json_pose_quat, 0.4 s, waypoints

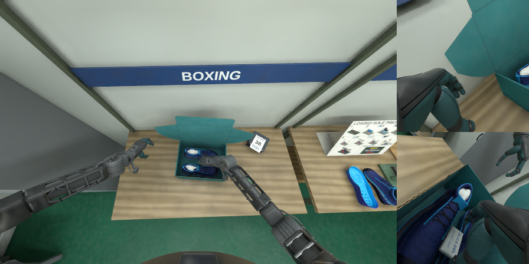R 402 -51 91, 28 -2 -96, 7 100 0, 51, tips 15 2 124, 15 92 126, 6 44 74, -10 40 66. L 441 291 224, 13 -15 -98, -95 27 -17, 57, tips 15 -11 124, 21 -82 126, 4 -83 125, -13 -82 122. Base. Head 0 66. Camera 220 0 976, 41 0 -91, 0 -100 0
{"right": {"position": [0.402, -0.051, 0.091], "rotation": [0.141, 0.035, 0.989, -0.006], "gripper": 0.051, "thumb": [0.015, 0.002, 0.124], "index": [0.015, 0.092, 0.126], "middle": [0.006, 0.044, 0.074], "ring": [-0.010, 0.040, 0.066]}, "left": {"position": [0.441, 0.291, 0.224], "rotation": [0.009, -0.596, 0.797, -0.099], "gripper": 0.057, "thumb": [0.015, -0.011, 0.124], "index": [0.021, -0.082, 0.126], "middle": [0.004, -0.083, 0.125], "ring": [-0.013, -0.082, 0.122]}, "base": [0.000, 0.000, 0.000], "head": [0.002, 1.149]}

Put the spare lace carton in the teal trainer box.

{"right": {"position": [0.392, -0.091, 0.161], "rotation": [0.150, -0.050, 0.987, 0.006], "gripper": 0.063, "thumb": [0.015, -0.006, 0.124], "index": [0.015, 0.099, 0.125], "middle": [0.006, 0.043, 0.074]}, "left": {"position": [0.441, 0.289, 0.223], "rotation": [0.010, -0.597, 0.796, -0.098]}}
